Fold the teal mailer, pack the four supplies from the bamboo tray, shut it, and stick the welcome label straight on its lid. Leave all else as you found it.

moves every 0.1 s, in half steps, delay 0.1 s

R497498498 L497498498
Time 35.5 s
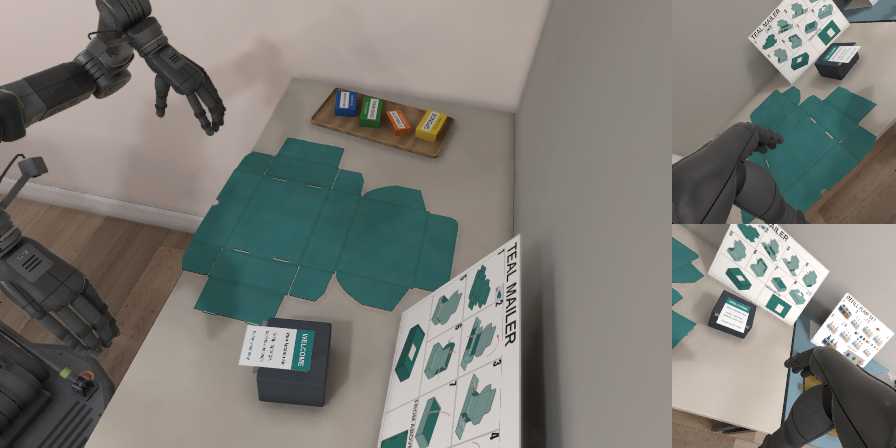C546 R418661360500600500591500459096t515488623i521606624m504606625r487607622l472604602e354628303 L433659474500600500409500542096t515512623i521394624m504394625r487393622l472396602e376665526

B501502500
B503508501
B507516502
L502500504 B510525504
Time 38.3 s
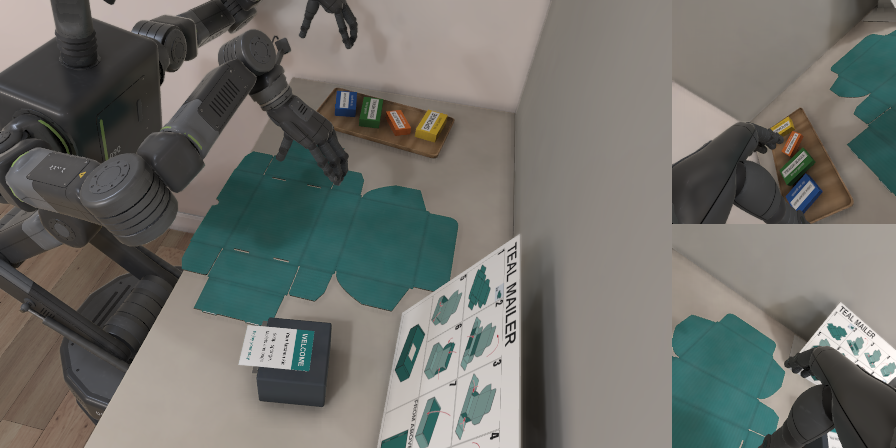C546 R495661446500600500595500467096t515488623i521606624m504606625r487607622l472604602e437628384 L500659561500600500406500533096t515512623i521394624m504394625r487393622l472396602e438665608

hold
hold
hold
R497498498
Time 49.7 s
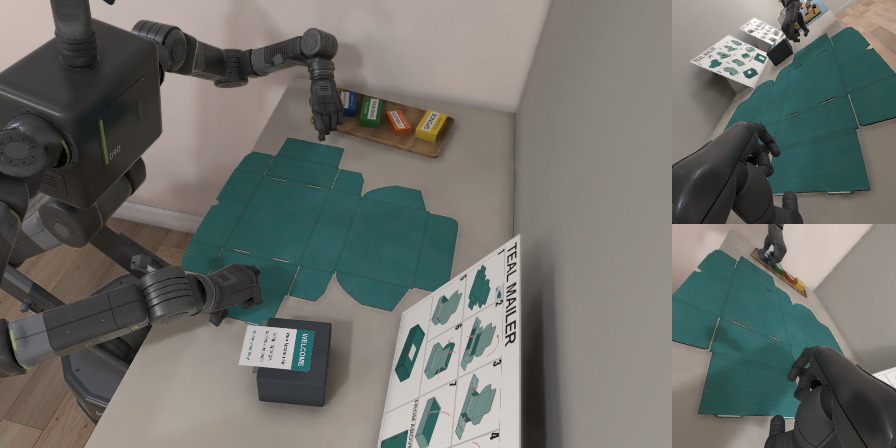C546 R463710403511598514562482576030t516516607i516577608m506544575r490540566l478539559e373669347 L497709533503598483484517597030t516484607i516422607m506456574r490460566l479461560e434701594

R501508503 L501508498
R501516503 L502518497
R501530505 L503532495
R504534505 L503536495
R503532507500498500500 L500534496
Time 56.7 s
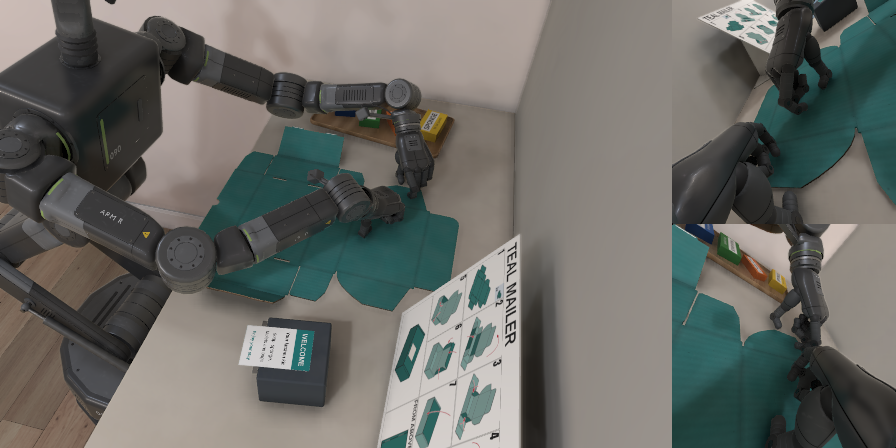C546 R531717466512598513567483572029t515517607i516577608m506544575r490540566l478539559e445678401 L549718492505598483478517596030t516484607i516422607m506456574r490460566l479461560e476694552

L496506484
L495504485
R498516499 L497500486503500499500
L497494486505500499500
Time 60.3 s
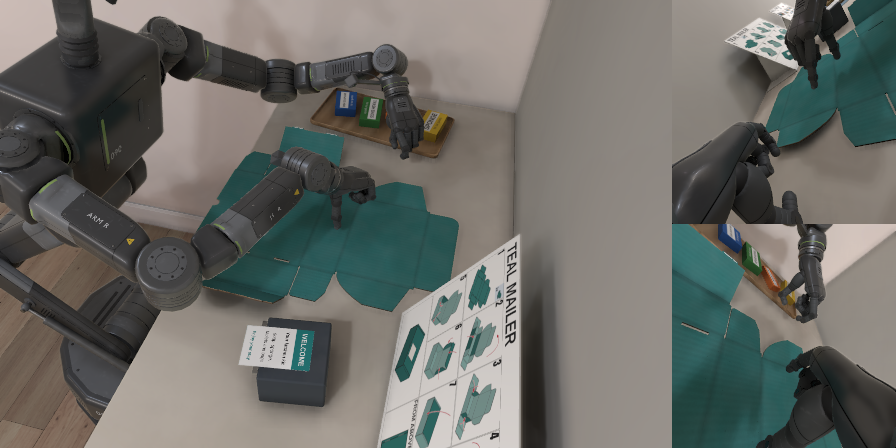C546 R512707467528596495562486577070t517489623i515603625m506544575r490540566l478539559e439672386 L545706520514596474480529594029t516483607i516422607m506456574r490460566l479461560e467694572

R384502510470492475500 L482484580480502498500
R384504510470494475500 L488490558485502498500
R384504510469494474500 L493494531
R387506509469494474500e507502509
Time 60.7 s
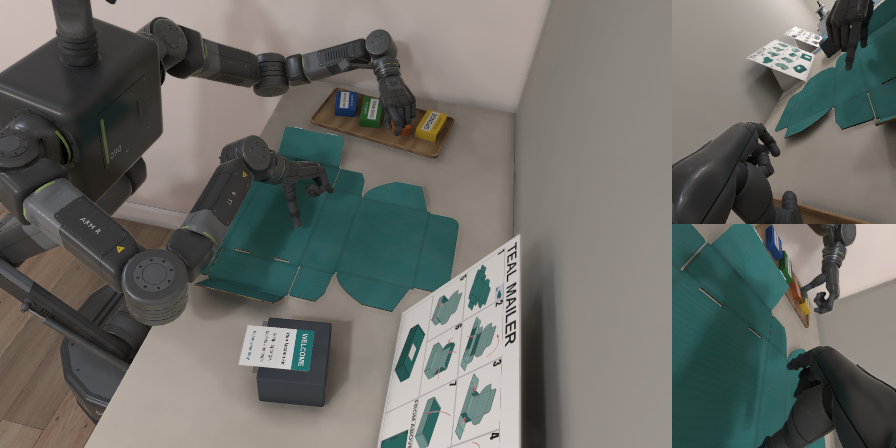C546 R491707468544587478557492582072t515487623i515605624m506544575r490540566l478539559e436674382 L543704532515592463481539590029t516483607i516422607m506456574r490460566l479461560e462694578

R389506510470494475500
R397508508471494478500
R416516508477496484500 L498496499
R441524504482496487500
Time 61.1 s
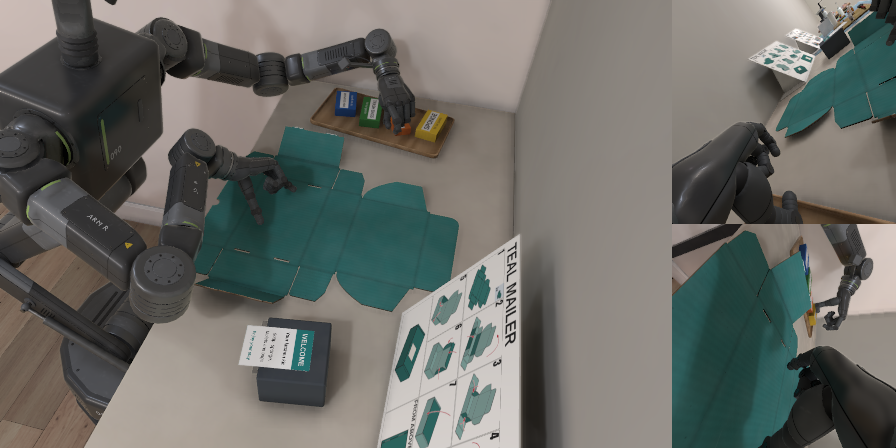C546 R472708469558574466552499585072t515487623i515605624m506544575r490540566l478539559e439675387 L543704532515592463481539590029t516483607i516422607m506456574r490460566l479461560e462694578

R468524502
R486520501
hold
hold
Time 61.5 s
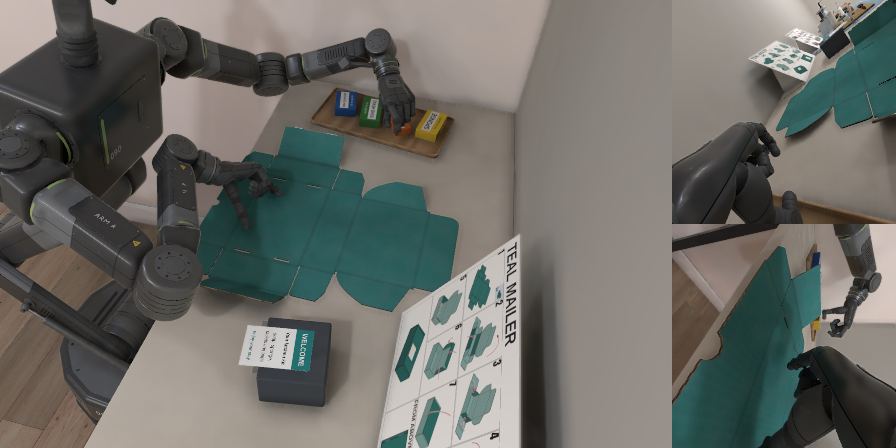C546 R468713470560571463552501586072t515487623i515605624m506544575r490540566l478539559e439679389 L543704532515592464481539590029t516483607i516422607m506456574r490460566l479461560e462694578

hold
hold
hold
R499498497
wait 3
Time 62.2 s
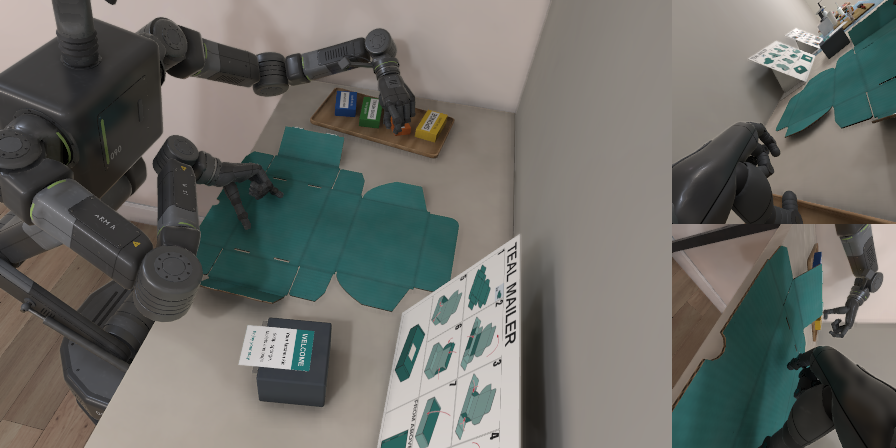C546 R468713470560571463552501586072t515487623i515605624m506544575r490540566l478539559e439678389 L543704532515592464481539590029t516483607i516422607m506456574r490460566l479461560e462694578

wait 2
Lt508497502i500496502m500500502
Lt532481503i500478507m499497521r500503508l500501502
Lt549461495i502455503m497462549r497485541l499499518
Lt546443480i507448493m498409538r494437553l491472542
Lt520436468i510458483m499399509r493403528l482428532
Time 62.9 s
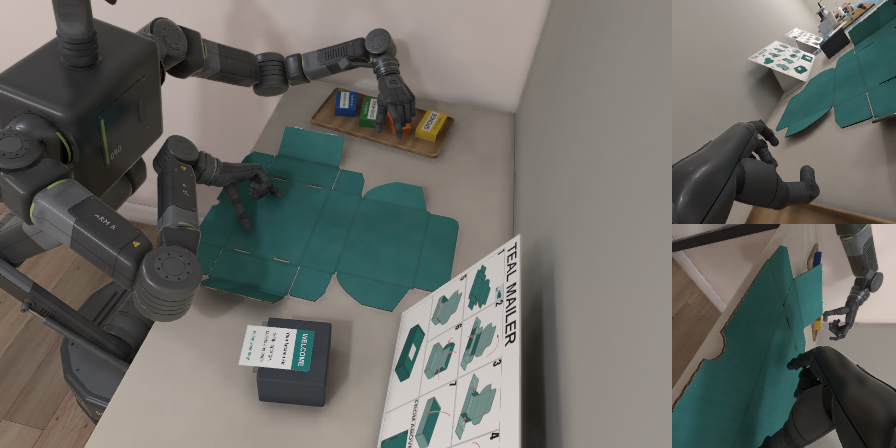C546 R468713470560571463552501586072t515487623i515605624m506544575r490540566l478539559e439678389 L543704532515592464481539590034t564450605i518380612m504422623r488447607l478459580e462694578

Lt495447468i508480488r495409492l483423510
Lt483467481i505492493l488446488
Li502496496m501490491l498481488
Lm500494494r499495495l499492493
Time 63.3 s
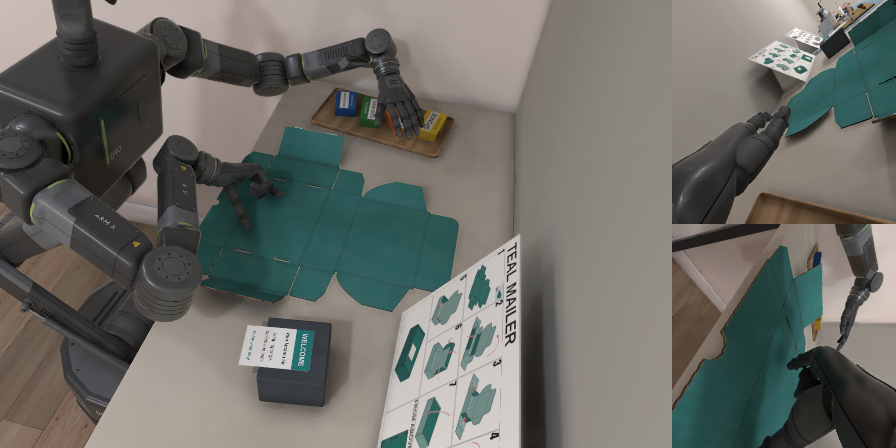C546 R468713470560571463552501586072t515487623i515605624m506544575r490540566l478539559e439678389 L543704532515592464481539590028t559397574i526358599m504351607r483357600l461382591e462694578

Lt496499501l499495494
Lm500498498
Lt499500500
Ll500499499
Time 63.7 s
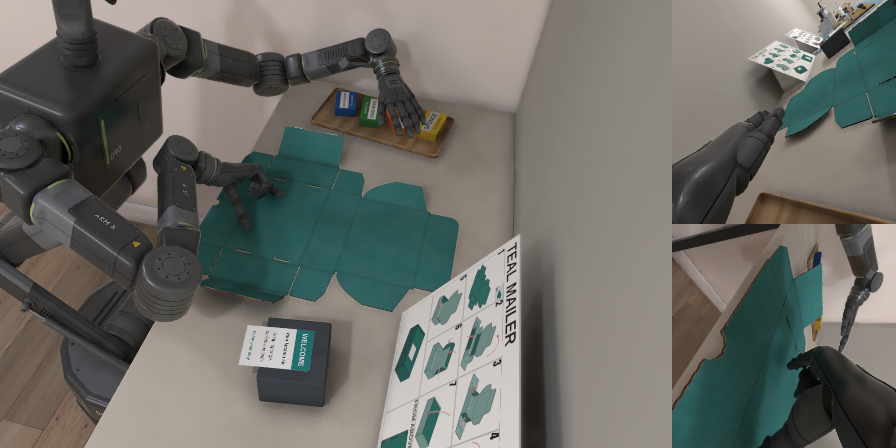C546 R468713470560571463552501586072t515487623i515605624m506544575r490540566l478539559e439678389 L543704532515592464481539590030t555396575i526356597m504346602r482355598l460377585e462694578

hold
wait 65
Le498494508
Le496480523
Le493468535
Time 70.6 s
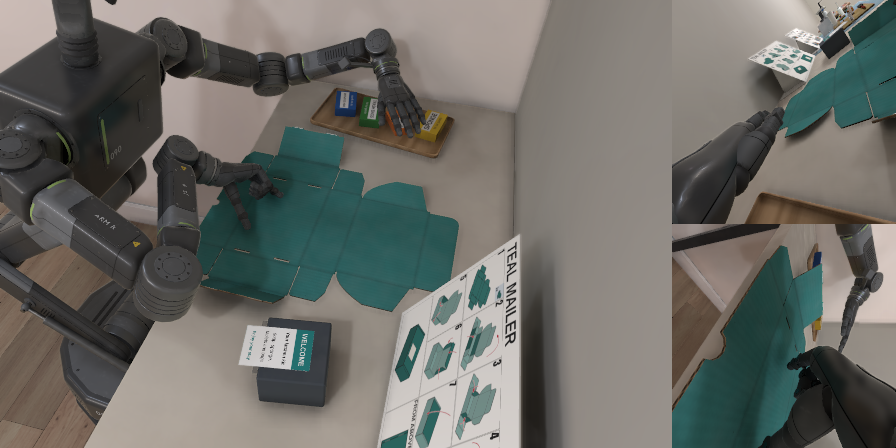C546 R468713470560571463552501586072t515487623i515605624m506544575r490540566l478539559e439679389 L543704532515592464481539590030t555396574i526356597m504346602r482355598l460377585e462693580

R498498499 Le492462537
Le494460534
Le494458529
Le496460526
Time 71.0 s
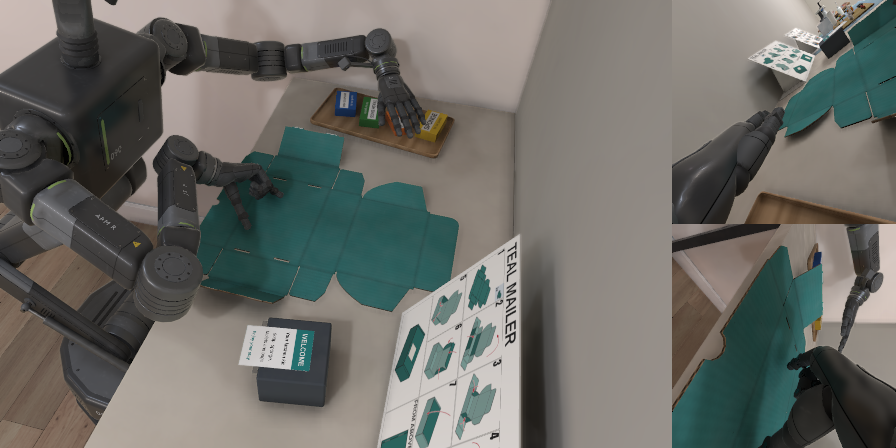C546 R468713470560571463552501586072t515487623i515605624m506544575r490540566l478539559e439678389 L543704532515592464481539590030t555396574i526356597m504346602r482355598l460377585e461685587

hold
hold
hold
hold
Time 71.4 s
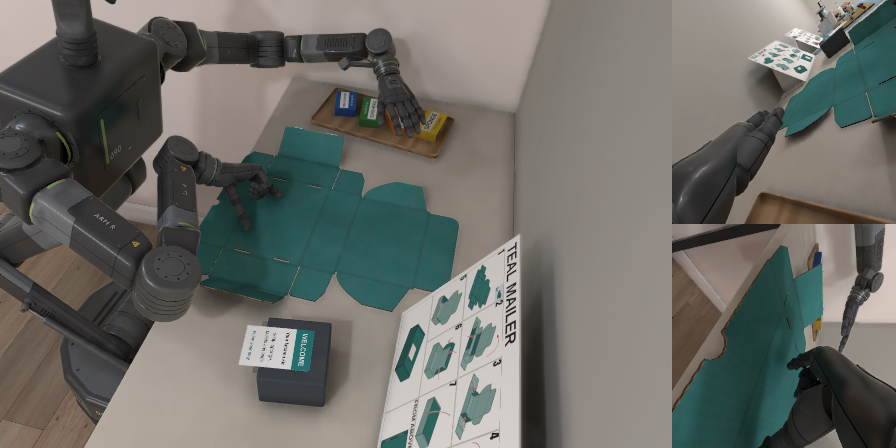C546 R468713470560571463552501586072t515487623i515605624m506544575r490540566l478539559e439678389 L543704532515592464481539590030t555396574i526356597m504346602r482355598l460377585e461682589

L498500499
R498502499 L498512496
R497506501 L498530492499498502500
R497514501 L498558485
R496518500 L500580481498498503500e498530485
